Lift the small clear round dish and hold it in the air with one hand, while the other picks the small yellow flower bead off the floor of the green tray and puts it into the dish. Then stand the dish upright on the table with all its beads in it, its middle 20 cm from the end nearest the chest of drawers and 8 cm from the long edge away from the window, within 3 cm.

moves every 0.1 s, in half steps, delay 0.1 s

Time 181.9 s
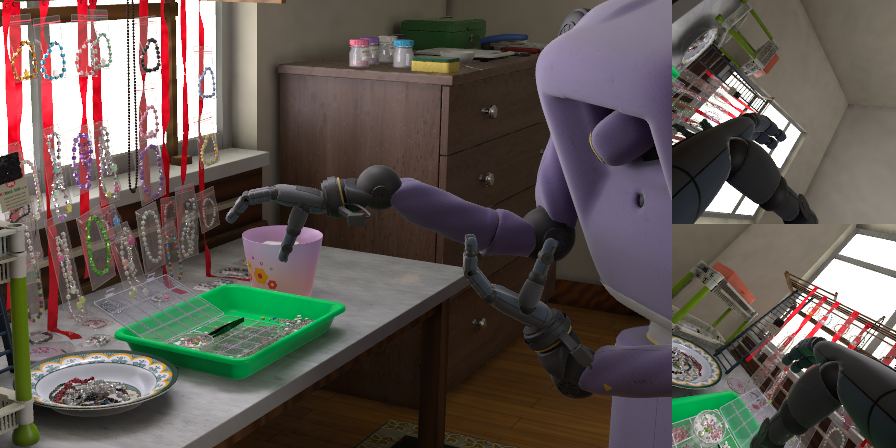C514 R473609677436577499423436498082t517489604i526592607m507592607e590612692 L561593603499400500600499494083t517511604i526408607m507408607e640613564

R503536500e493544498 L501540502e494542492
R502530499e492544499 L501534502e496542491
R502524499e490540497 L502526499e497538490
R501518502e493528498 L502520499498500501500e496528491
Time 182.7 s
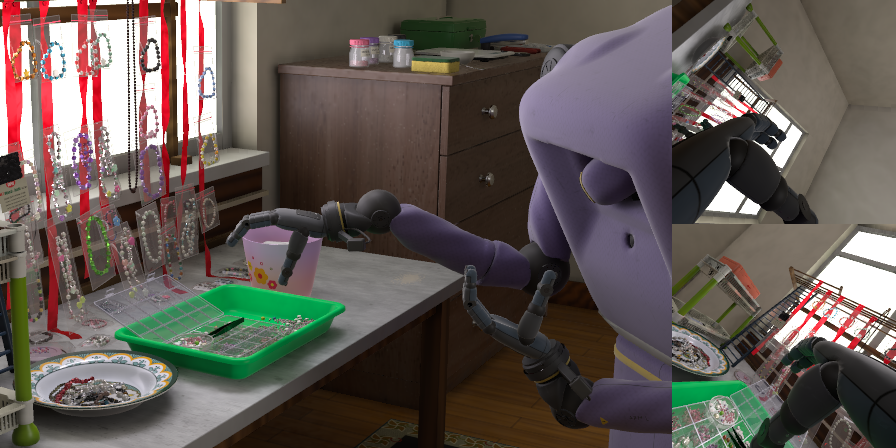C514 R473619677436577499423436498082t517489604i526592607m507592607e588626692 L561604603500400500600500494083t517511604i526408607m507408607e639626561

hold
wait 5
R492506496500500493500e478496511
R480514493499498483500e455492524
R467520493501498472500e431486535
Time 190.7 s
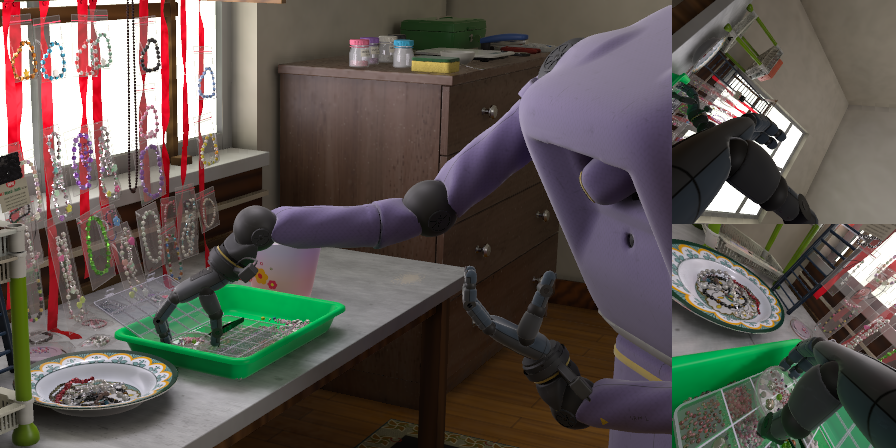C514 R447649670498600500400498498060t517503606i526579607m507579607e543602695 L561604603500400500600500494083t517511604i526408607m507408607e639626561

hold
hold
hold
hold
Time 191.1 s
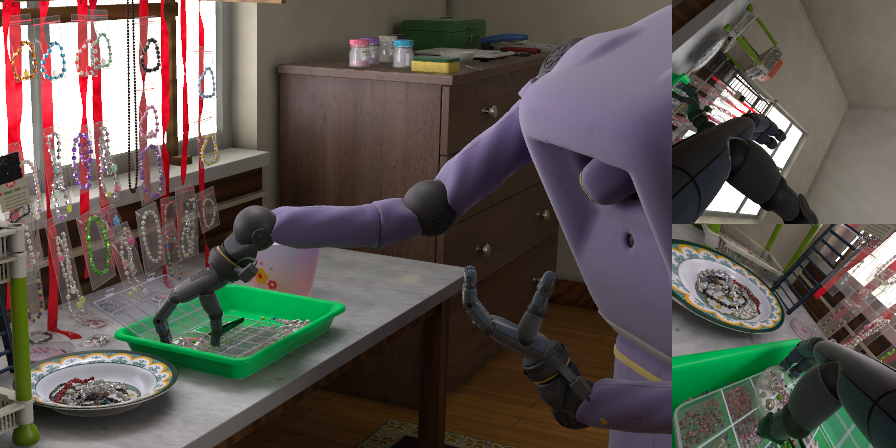C514 R447649670498600500400498498060t517503606i526579607m507579607e543602695 L561604603500400500600500494083t517511604i526408607m507408607e639626561

hold
hold
hold
hold
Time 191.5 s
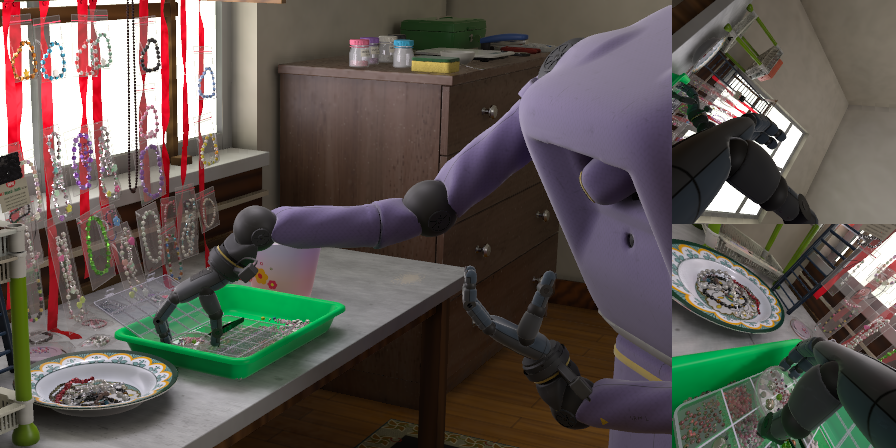C514 R447649670498600500400498498060t517503606i526579607m507579607e543602695 L561604603500400500600500494083t517511604i526408607m507408607e639626561

hold
hold
hold
hold
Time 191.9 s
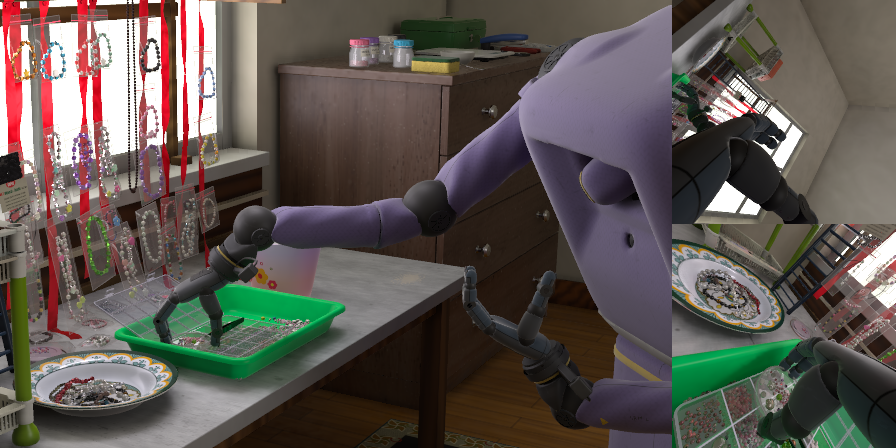C514 R447649670498600500400498498060t517503606i526579607m507579607e543602695 L561604603500400500600500494083t517511604i526408607m507408607e639626561

hold
hold
hold
hold
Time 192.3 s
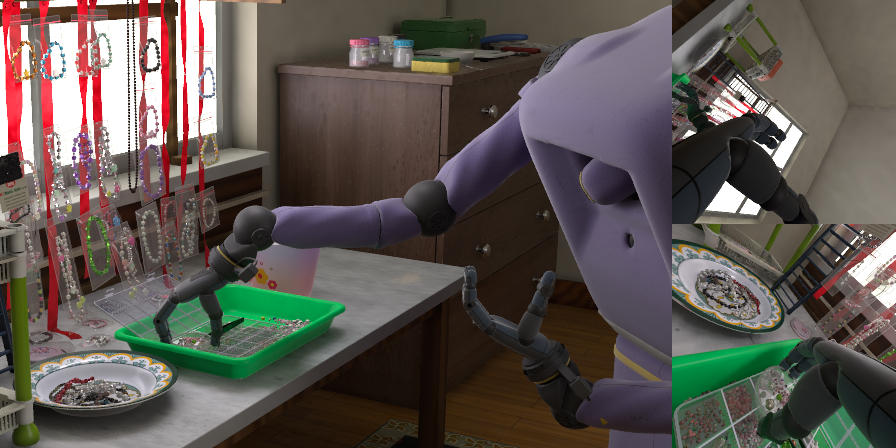C514 R447649670498600500400498498060t517503606i526579607m507579607e543602695 L561604603500400500600500494083t517511604i526408607m507408607e639626561

hold
hold
hold
hold
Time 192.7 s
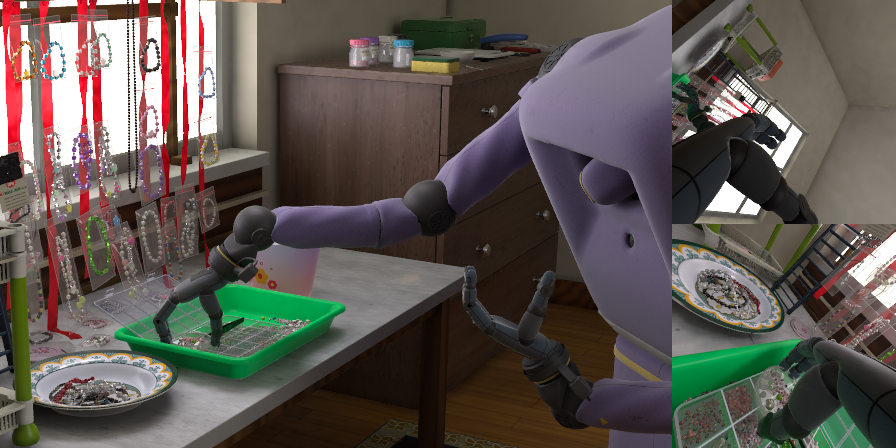C514 R447649670498600500400498498060t517503606i526579607m507579607e543602695 L561604603500400500600500494083t517511604i526408607m507408607e639626561

hold
hold
hold
hold
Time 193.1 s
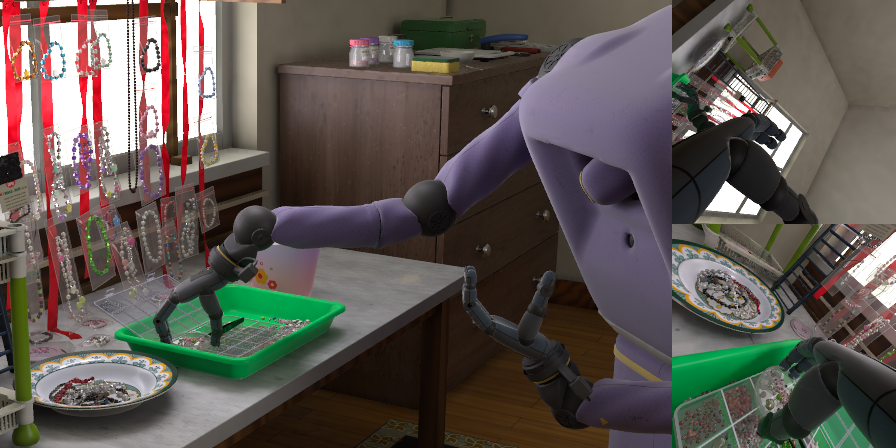C514 R447649670498600500400498498060t517503606i526579607m507579607e543602695 L561604603500400500600500494083t517511604i526408607m507408607e639626561

hold
hold
hold
hold
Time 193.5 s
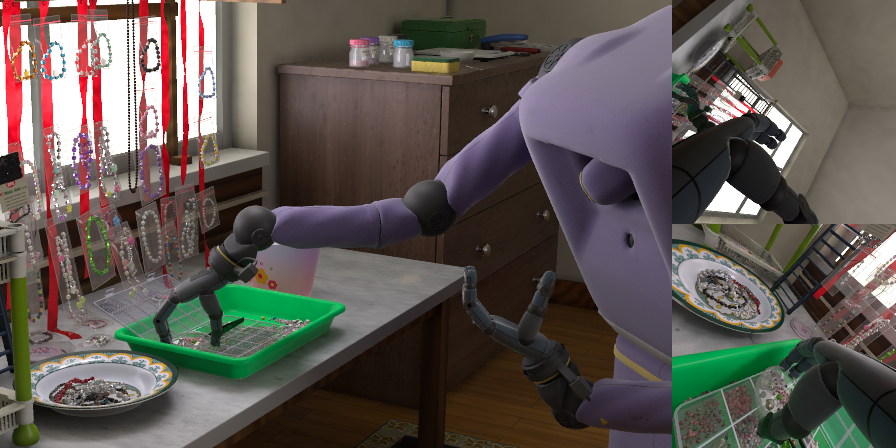C514 R447649670498600500400498498060t517503606i526579607m507579607e543602695 L561604603500400500600500494083t517511604i526408607m507408607e639626561

hold
hold
hold
hold
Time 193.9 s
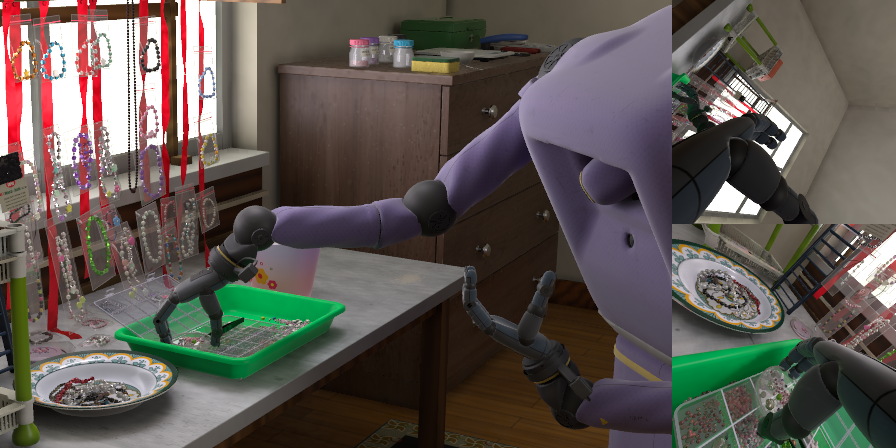C514 R447649670498600500400498498060t517503606i526579607m507579607e543602695 L561604603500400500600500494083t517511604i526408607m507408607e639626561

hold
hold
hold
hold
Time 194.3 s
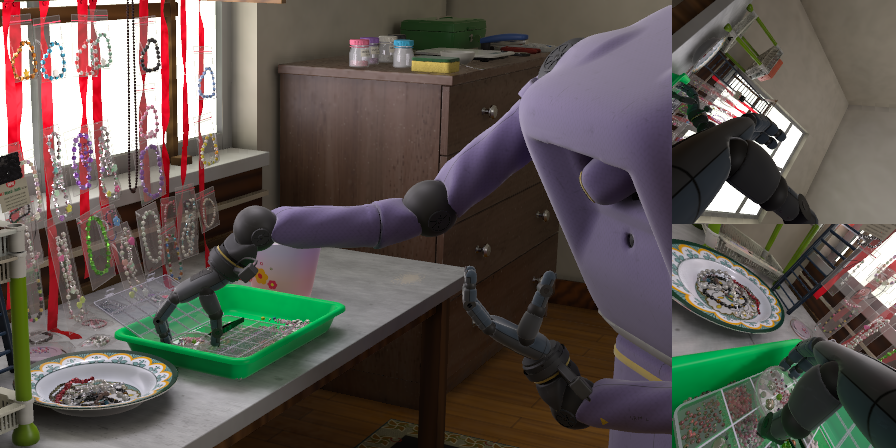C514 R447649670498600500400498498060t517503606i526579607m507579607e543602695 L561604603500400500600500494083t517511604i526408607m507408607e639626561

R502488499 L495500504
R503472498 L487500510
R508446497499496498500 L481500515
R514426495499492498500 L476500518
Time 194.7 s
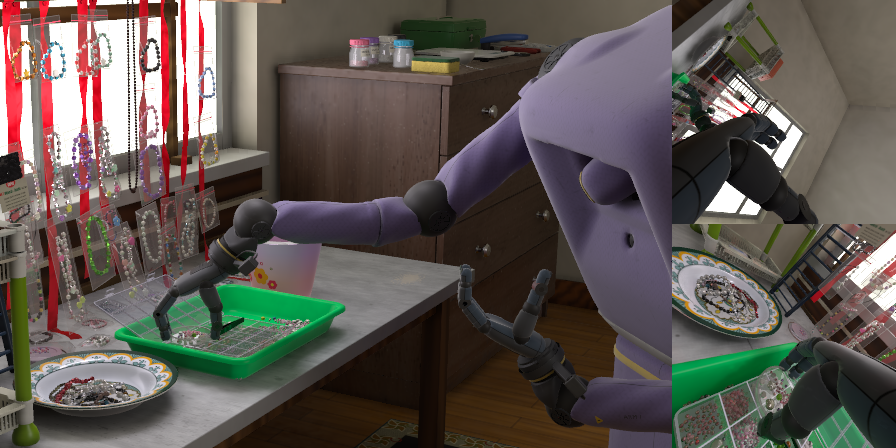C514 R447645670498600500400498497060t517503606i526579607m507579607e543602696 L559604604500400500600500494083t517511604i526408607m507408607e638626562

R521414491500486500500 L473498518
R529416488500482500500 L473500518
R535416486500480500500 L473500518
R537418482500480500500 L473500518
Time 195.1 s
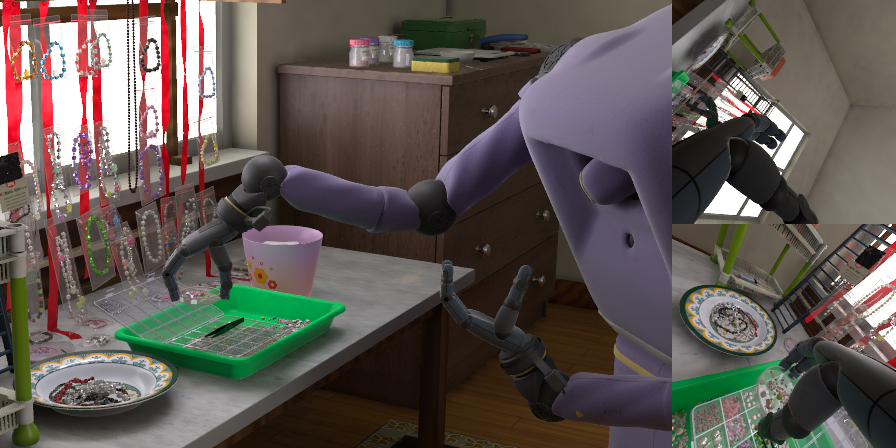C514 R452627668498600499401498487060t517503606i526579607m507579607e543602699 L553604608500400500600500494083t517511604i526408607m507408607e632626566

R540422480500476500500 L473500518
R545426476500474500500 L473498518
R553434470500472500500 L473498518
R559444462500468500500 L473500518
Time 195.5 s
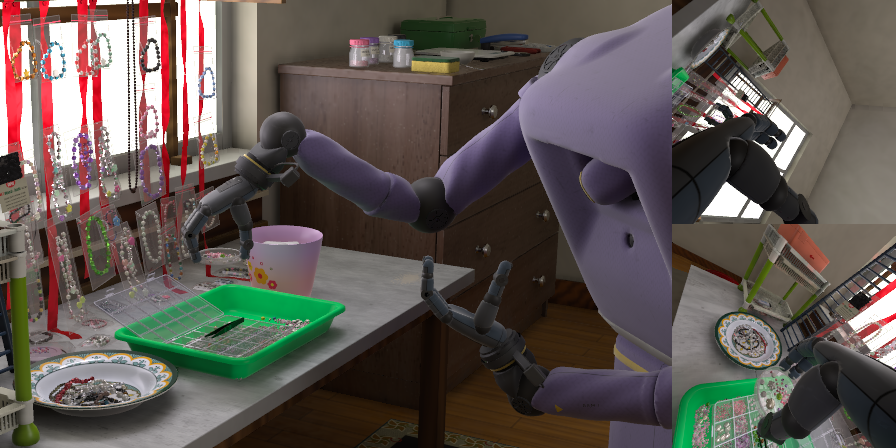C514 R460610663498600499405497470060t517503606i526579607m507579607e543602702 L547603612500400500600500494083t517511604i526408607m507408607e627626571

R564456459500466497500 L473500518
R567462456500464497500 L475498519
R570466454500464500500 L473498518
R572470453500464500500 L473500518e464490515
